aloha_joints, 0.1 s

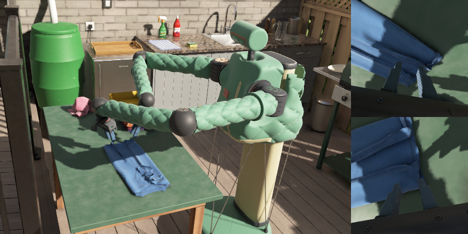R joints 86 52 -99 130 -120 79 81, 649 -173 871, 34 0 -94, 0 -100 0, 33. L joints 93 15 -101 81 -69 82 -95, 796 -110 901, -27 -9 -96, 37 -93 -1, 31. Torso joints 625. Base. Camera 1232 1521 1856, -40 -81 -44, -91 41 7
[1.621, 0.255, -1.769, 1.409, -1.210, 1.423, -1.662, 0.28, 1.509, 0.911, -1.730, 2.261, -2.092, 1.371, 1.422, 0.30, 0.625, 0.000, 0.000, 0.000]

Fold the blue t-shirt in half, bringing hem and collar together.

[1.593, 0.180, -1.756, 1.315, -1.205, 1.479, -1.830, 0.28, 1.502, 0.907, -1.732, 2.257, -2.101, 1.368, 1.424, 0.30, 0.625, 0.000, 0.000, 0.000]
